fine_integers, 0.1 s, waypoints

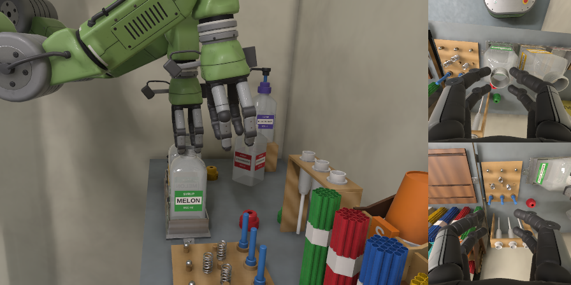R 491 -283 1025, 21 -2 -98, 11 99 0, 50, tips 18 -33 146, 18 33 146, -18 33 146, -18 -33 146. L 455 -91 953, 8 -1 -100, 6 100 -1, 31, tips 19 24 146, 18 -23 146, -18 -23 146, -18 24 146. Base. Camera 314 -778 1156, 27 92 -27, 96 -27 5
49132,-28304,102541,1596,29286,-189,4986,1842,-3300,14640,1842,3287,14622,-1842,3286,14622,-1842,-3255,14622,45518,-9055,95259,856,30612,-183,3092,1879,2418,14617,1842,-2274,14574,-1842,-2317,14626,-1842,2403,14638,0,0,0

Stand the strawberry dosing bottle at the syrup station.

49063,-28269,102576,1595,29286,-207,5008,1842,-3344,14683,1842,3326,14681,-1842,3326,14681,-1842,-3299,14680,46002,-8562,97489,863,30714,-47,3590,1830,2593,14614,1842,-2674,14576,-1842,-2677,14626,-1842,2641,14632,14,77,1
